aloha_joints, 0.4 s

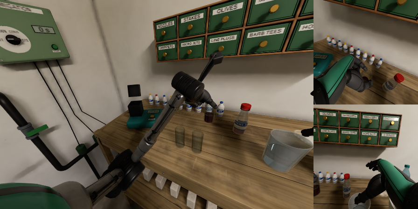R joints 127 79 -106 136 -153 44 -69, 553 -163 199, 60 51 -62, 80 -28 53, 96, tips 15 -12 123, 21 106 124, 4 107 126, -13 106 122, -29 105 102. L joints 60 13 -26 114 11 -100 90, 611 68 159, 45 -56 -69, -76 -65 3, 20, tips 15 -21 125, 15 -68 125, 7 -45 62, -11 -43 56, -22 -42 51. Torso joints 176. Head 30 16. Camera 179 47 369, 75 49 -44, 49 -86 -11
[1.046, 0.235, -0.461, 1.989, 0.200, -1.738, 1.563, 0.21, 0.015, -0.021, 0.125, 0.015, -0.068, 0.125, 0.007, -0.045, 0.062, -0.011, -0.043, 0.056, -0.022, -0.042, 0.051, 2.219, 1.380, -1.841, 2.373, -2.668, 0.772, -1.205, 1.00, 0.015, -0.012, 0.123, 0.021, 0.106, 0.124, 0.004, 0.107, 0.126, -0.013, 0.106, 0.122, -0.029, 0.105, 0.102, 0.176, 0.531, 0.274]

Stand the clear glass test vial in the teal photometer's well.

[1.103, 0.277, -0.409, 2.093, 0.103, -1.947, 1.636, 0.06, 0.017, -0.037, 0.121, 0.017, -0.053, 0.122, 0.007, -0.045, 0.062, -0.011, -0.043, 0.056, -0.022, -0.042, 0.051, 2.218, 1.381, -1.842, 2.373, -2.668, 0.772, -1.205, 1.00, 0.015, -0.012, 0.123, 0.021, 0.106, 0.124, 0.004, 0.107, 0.126, -0.013, 0.107, 0.122, -0.028, 0.104, 0.102, 0.176, 0.531, 0.275]
